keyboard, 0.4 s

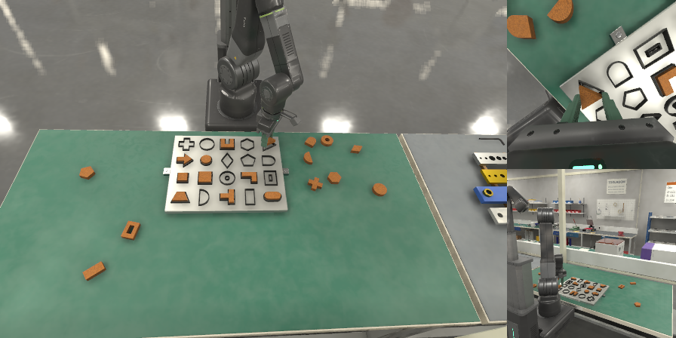R 106 795 718, 0 100 0, -46 0 -89, 39. Base. Camera 853, 6 80 59, 100 -7 0

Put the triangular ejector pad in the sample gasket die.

> a1 f9 q1 x39
